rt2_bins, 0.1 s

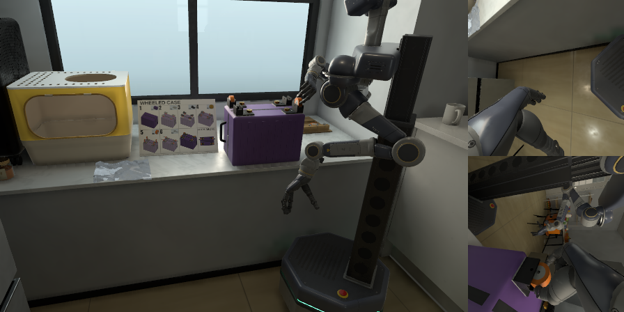R 339 -172 997, 49 48 -72, -69 72 1, 27, tips 15 17 125, 15 74 126, 6 45 62, -10 43 56, -22 42 51. L 127 305 703, -44 26 -86, -90 -4 44, 96, tips 15 12 123, 21 -106 124, 4 -106 125, -13 -107 122, -28 -104 102. Base. Camera -150 1357 1392, 44 -80 -41, -87 -50 3

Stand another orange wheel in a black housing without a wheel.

0 128 128 125 128 128 128 221 128 128 128 128 128 128 128 128 128 128 128 128 128 128 128 128 128 128 128 128 128 0 128 128 128 128 128 128 128 128 128 128 128 128 128 128 128 128 128 128
